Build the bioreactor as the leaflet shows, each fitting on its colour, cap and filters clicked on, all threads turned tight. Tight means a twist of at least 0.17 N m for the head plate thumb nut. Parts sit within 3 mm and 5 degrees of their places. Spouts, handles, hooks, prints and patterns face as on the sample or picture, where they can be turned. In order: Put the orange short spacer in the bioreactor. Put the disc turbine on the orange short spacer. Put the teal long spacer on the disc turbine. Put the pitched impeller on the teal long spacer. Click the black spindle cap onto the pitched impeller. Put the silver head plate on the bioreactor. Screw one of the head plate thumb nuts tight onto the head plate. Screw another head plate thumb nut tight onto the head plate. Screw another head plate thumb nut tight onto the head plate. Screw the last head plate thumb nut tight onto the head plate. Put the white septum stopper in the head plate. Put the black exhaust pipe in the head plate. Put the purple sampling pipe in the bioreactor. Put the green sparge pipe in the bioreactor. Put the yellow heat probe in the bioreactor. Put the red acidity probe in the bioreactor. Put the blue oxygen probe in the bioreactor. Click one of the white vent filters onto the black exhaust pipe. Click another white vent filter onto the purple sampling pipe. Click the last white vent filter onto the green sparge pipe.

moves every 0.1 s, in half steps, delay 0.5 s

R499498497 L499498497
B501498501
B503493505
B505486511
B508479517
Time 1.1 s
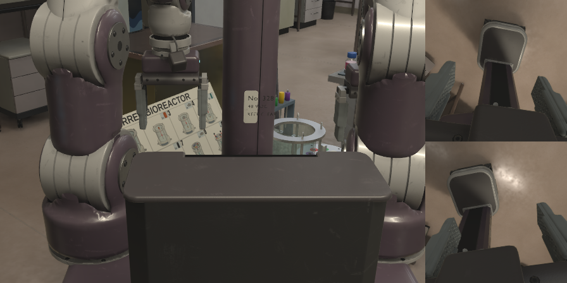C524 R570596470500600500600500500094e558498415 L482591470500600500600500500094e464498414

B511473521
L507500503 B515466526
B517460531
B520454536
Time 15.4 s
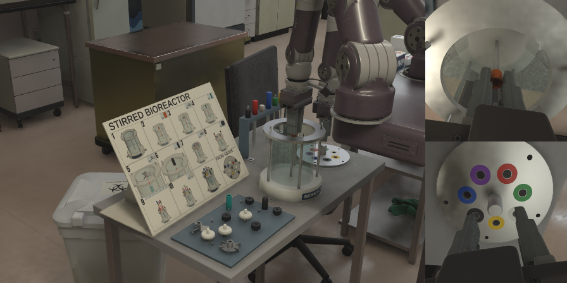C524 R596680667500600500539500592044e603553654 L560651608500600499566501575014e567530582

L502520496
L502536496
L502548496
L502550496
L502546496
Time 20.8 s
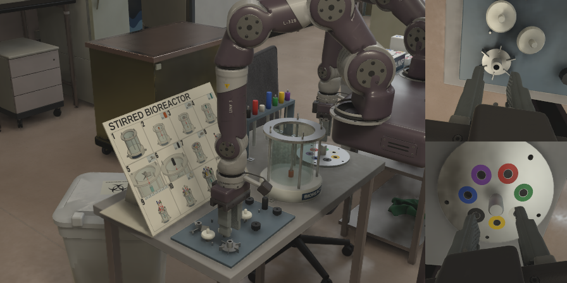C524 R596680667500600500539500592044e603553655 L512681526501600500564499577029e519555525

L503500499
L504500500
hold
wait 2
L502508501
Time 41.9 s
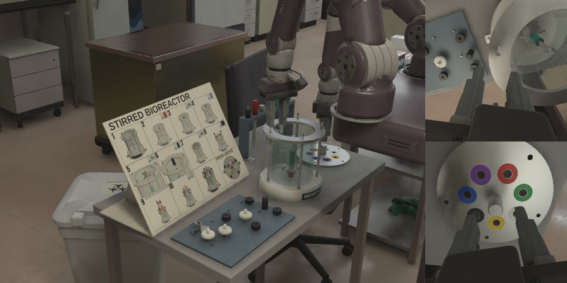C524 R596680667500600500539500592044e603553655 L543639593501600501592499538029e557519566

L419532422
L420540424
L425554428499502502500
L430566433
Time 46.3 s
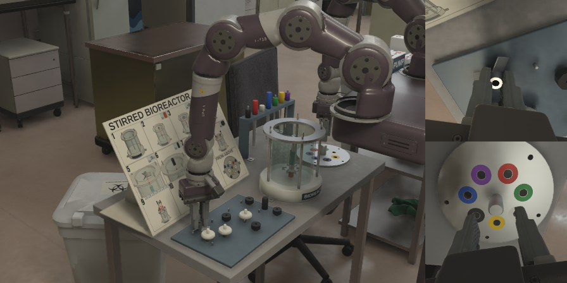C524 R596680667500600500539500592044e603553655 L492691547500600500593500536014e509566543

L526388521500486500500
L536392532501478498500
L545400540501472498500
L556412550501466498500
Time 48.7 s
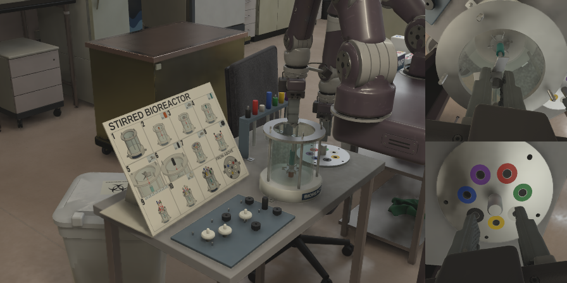C524 R596680667500600500539500592044e603553655 L559642607500600499507501600014e567523576

hold
hold
hold
hold
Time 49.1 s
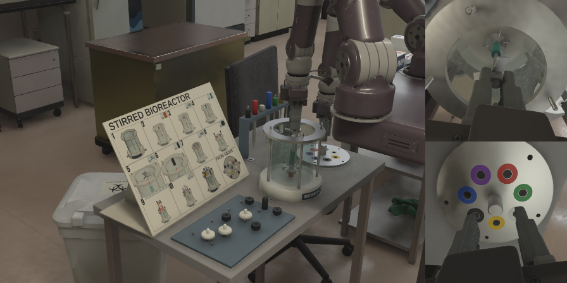C524 R596680667500600500539500592044e603553655 L560647609500600500505500600014e567527579

L500498496
L498498495
hold
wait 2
L501504498
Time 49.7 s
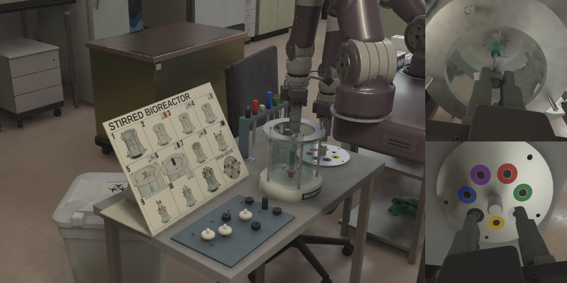C524 R596680667500600500539500592044e603553655 L560647609500600500505500600014e567527579

L501510498
L501516498
L501516498
L501514498
L501510498
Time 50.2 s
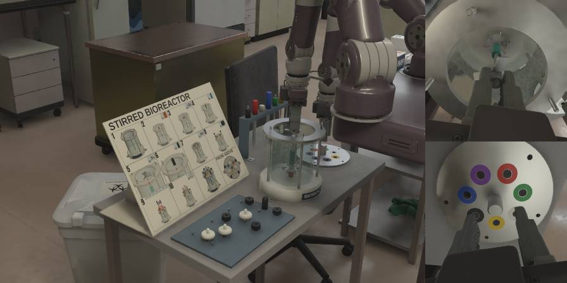C524 R596680667500600500539500592044e603553655 L560647608500600500505500600014e567527579

L500506496
hold
hold
L501498498
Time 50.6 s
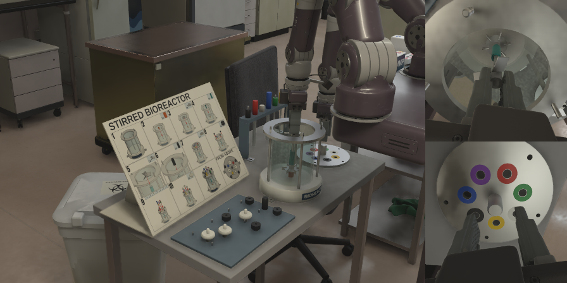C524 R596680667500600500539500592044e603553655 L560650609500600500505500600014e567529581

L501500498
L501508498
L500520496
L499532497
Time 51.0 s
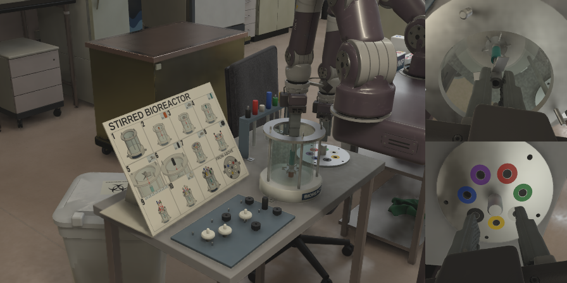C524 R596680667500600500539500592044e603553655 L560652609500600500505500600014e566530582

L501540498
L501534498
L501520498
L500508496
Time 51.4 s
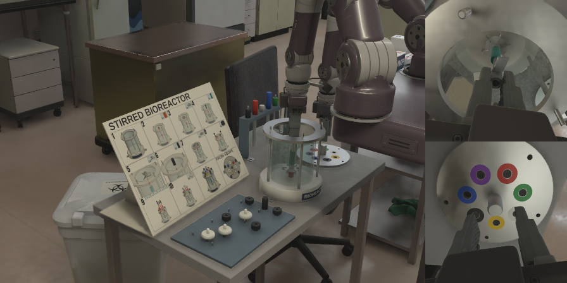C524 R596680667500600500539500592044e603553655 L560653609500600500505500600014e566531582

hold
hold
hold
L501498498500500500510
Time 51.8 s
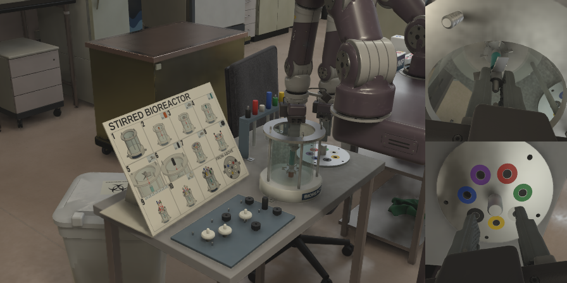C524 R596680667500600500539500592044e603553655 L560660609500600500505500600014e566537586

L501498498500500500508
hold
hold
hold
hold
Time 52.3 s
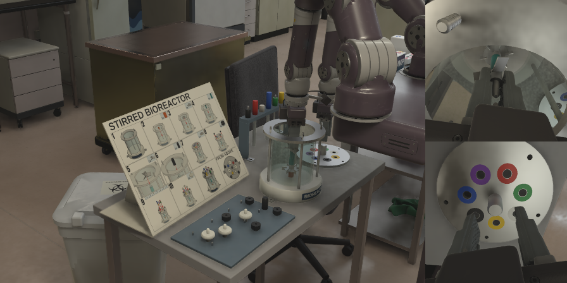C524 R596680667500600500539500592044e603553655 L560662609500600500505500600014e565538586

hold
hold
L500484496
L500464496
L500440496
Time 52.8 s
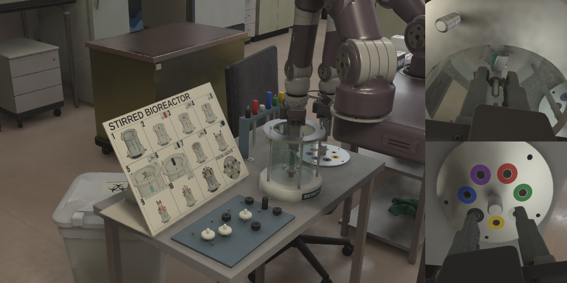C524 R596680667500600500539500592044e603553655 L560661609500600500505500600022e565538586

L497426492500500500507
L486432474500506500500
L470450449500514500500
L453474424498522499500
L441490407498528499500
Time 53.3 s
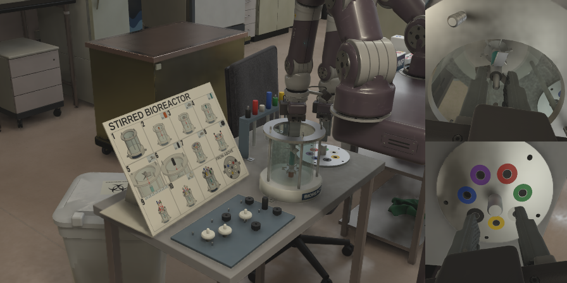C524 R596680667500600500539500592044e603553655 L560657608500600500505500600022e566535585

L437498401499534502500
L442506401499536502500
L451530414499536502500
L459558431497532501500
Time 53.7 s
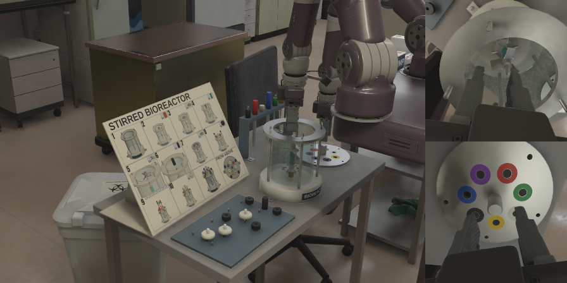C524 R596680667500600500539500592044e603553655 L556645602500600501511499599029e565524576

L472586454497530501500
L484604473499526502500
L493608486502516501500
L497600492
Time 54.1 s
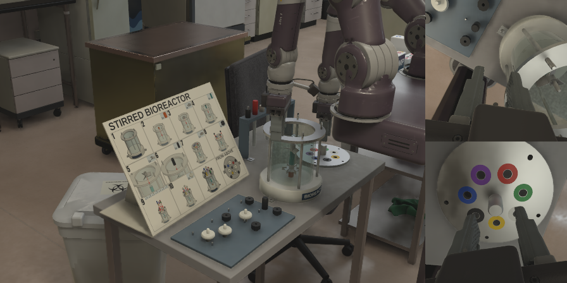C524 R596680667500600500539500592044e603553655 L544645583500600501535499594029e555521566

L501582494499502502500
L502562496
L501536498
L501516498
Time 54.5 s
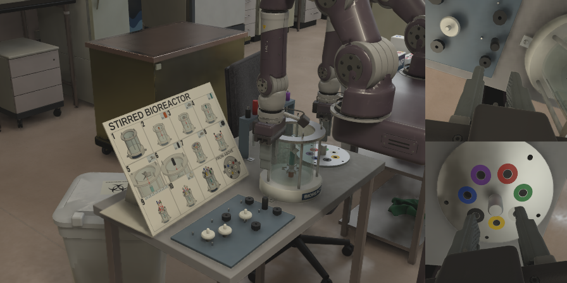C524 R596680667500600500539500592044e603553655 L538664575501600500552500585029e543534569

L501506498
hold
hold
hold
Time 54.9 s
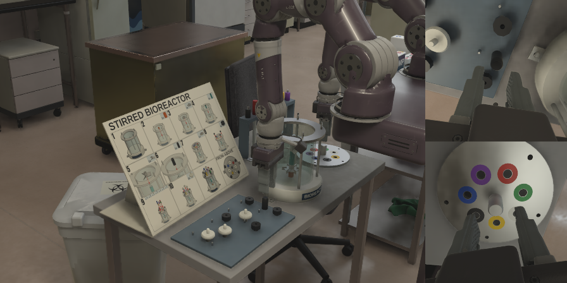C524 R596680667500600500539500592044e603553655 L538680574500600499554501584029e538551574

L500506500500500500494
L500516500
L500526500
L499530497
L501526498
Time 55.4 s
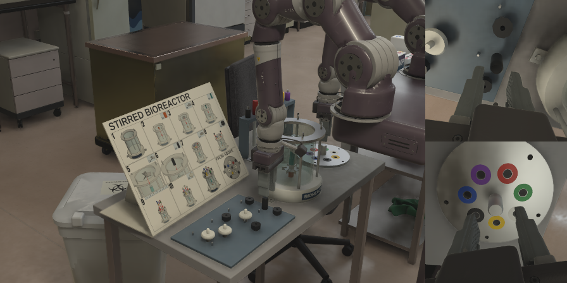C524 R596680667500600500539500592044e603553655 L538681574500600499554500584029e538554575

L501516498
L501506498
hold
hold
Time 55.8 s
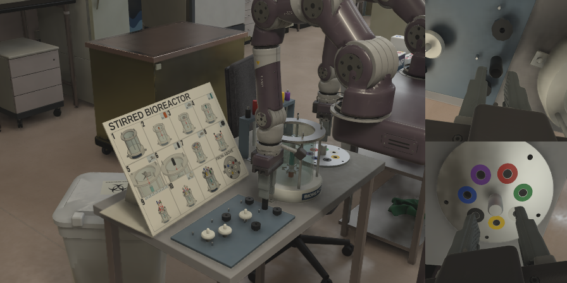C524 R596680667500600500539500592044e603553655 L538684574500600499554501584023e537557576

L501500498502500501488
hold
hold
hold
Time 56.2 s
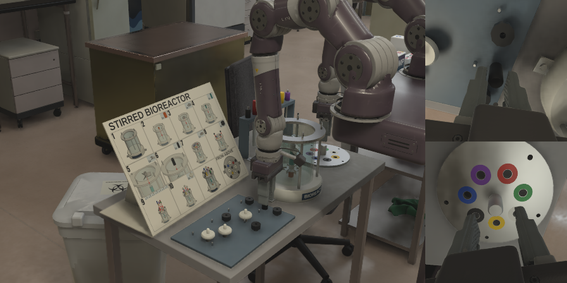C524 R596680667500600500539500592044e603553655 L538688574500600499554501584023e537561576

L501500498500500500493
hold
hold
L501486498
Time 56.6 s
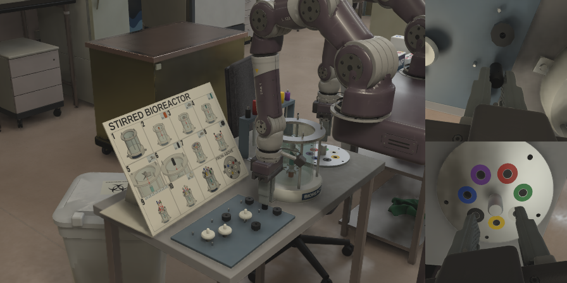C524 R596680667500600500539500592044e603553655 L538688574500600500554500584016e537561576

L501470498
L501442498
L501420498
L501404498
L503396499
L506394505
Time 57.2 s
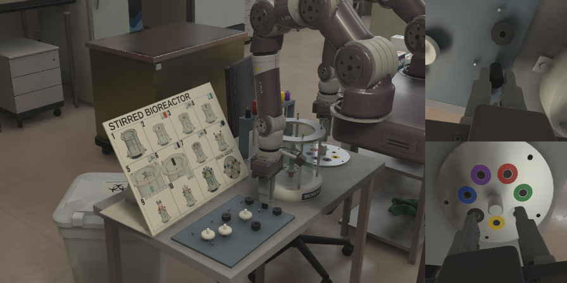C524 R596680667500600500539500592044e603553655 L538687574500600500554500584016e537560576

L509396513e550410459
L518402528e560418466
L529408542
L542426558
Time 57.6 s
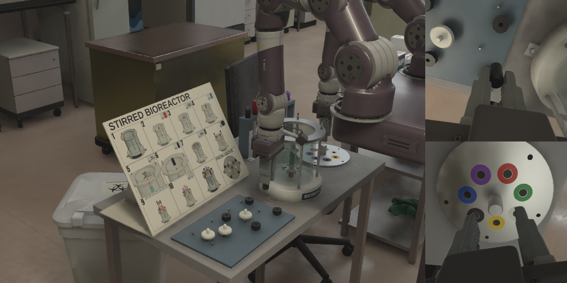C524 R596680667500600500539500592044e603553655 L538670574499600501554500584016e540545572

L548446573499502497500
L554466584
L557482587
L557498583
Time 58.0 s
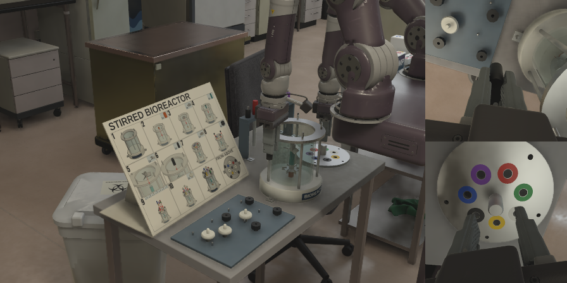C524 R596680667500600500539500592044e603553655 L541649579499600500554500584016e550526565

L550508573
L538522552
L522530530
L510526511503500499500
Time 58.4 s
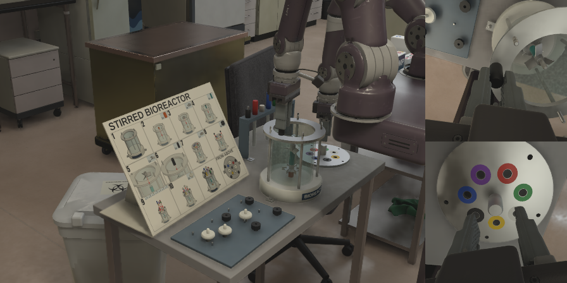C524 R596680667500600500539500592044e603553655 L550639594499600499554501584016e561519566

L503514503
L501504498
hold
hold
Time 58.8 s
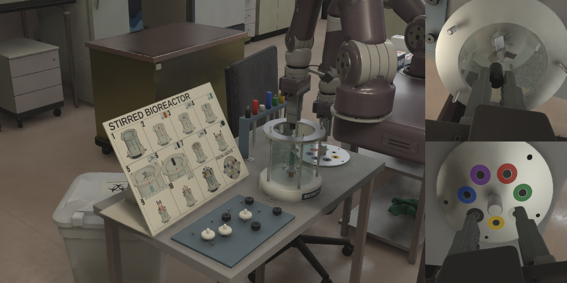C524 R596680667500600500539500592044e603553655 L559642607500600499554501584016e568523574

L502506496
L502512496
L502516496
L501518498
L501516498
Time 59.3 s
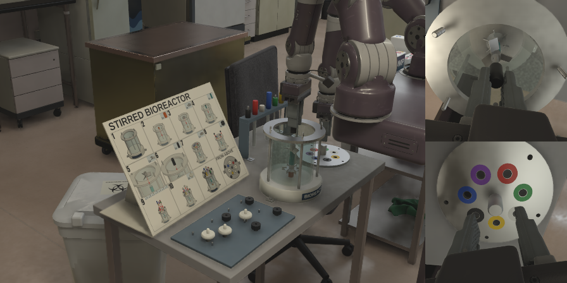C524 R596680667500600500539500592044e603553655 L560645609500600500554500584016e568526577

L501512498
hold
hold
hold
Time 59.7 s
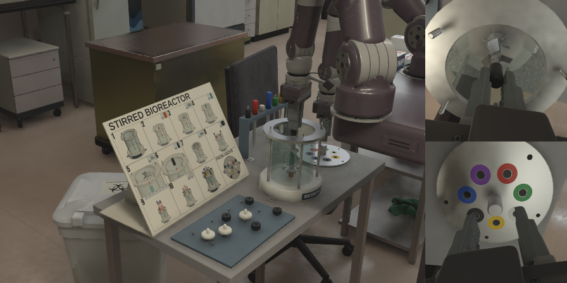C524 R596680667500600500539500592044e603553655 L560647608500600500554500584016e568527578

L500508496
L500516496
L499520497
L501516498
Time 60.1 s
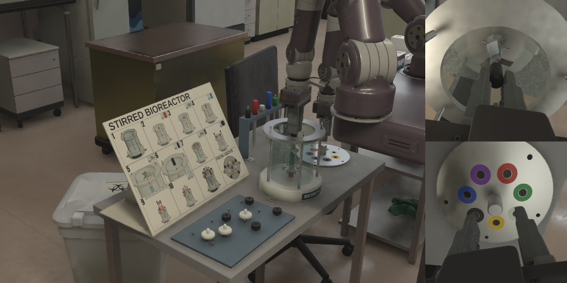C524 R596680667500600500539500592044e603553655 L560650609500600500554500584016e567530580

L501508498
hold
hold
L499502497500500500510
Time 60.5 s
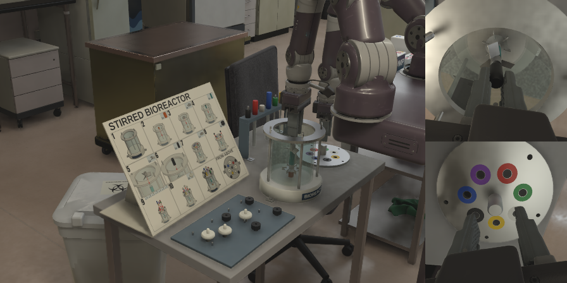C524 R596680667500600500539500592044e603553655 L560652608500600500554500584016e567531580

L499502497500500500508
hold
hold
hold
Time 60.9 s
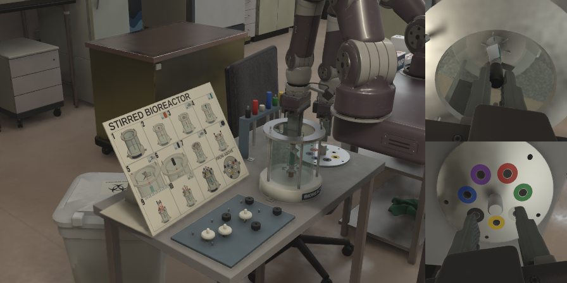C524 R596680667500600500539500592044e603553655 L560654608500600500554500584016e567532581

hold
L501486498
L501478498
L499474497
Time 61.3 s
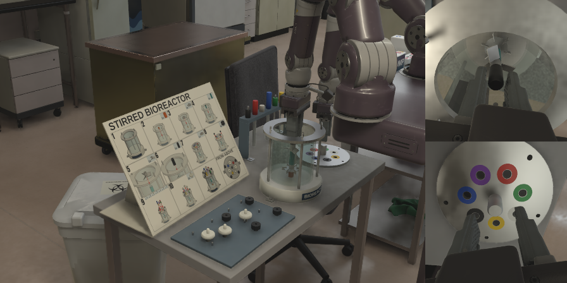C524 R596680667500600500539500592044e603553655 L560654608500600500554500584024e567533582

L499480497
L499488497
hold
hold
L501498498500500500476
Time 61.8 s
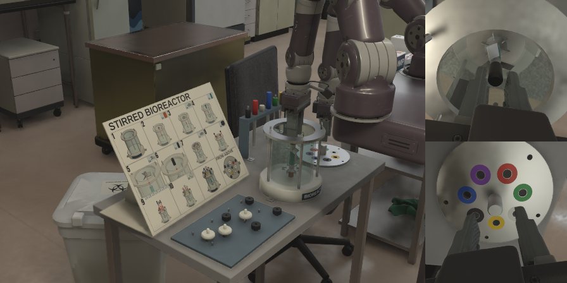C524 R596680667500600500539500592044e603553655 L560652609500600500554500584024e567531581

hold
hold
hold
L500500496
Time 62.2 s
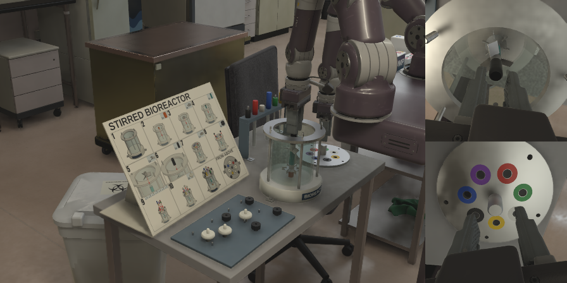C524 R596680667500600500539500592044e603553655 L560650609500600500554500584024e567529579

L500506496
L500512496
L502516496
L502520495
L501526492
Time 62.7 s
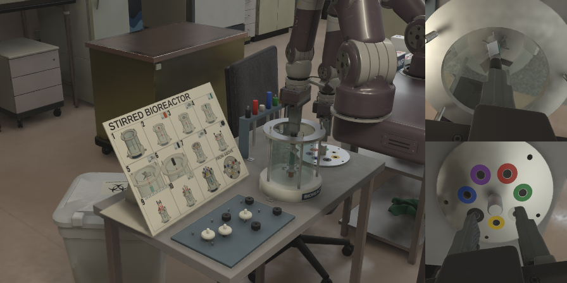C524 R596680667500600500539500592044e603553655 L560649609500600500554500584000e567529579

L501530492
L501532492
hold
hold
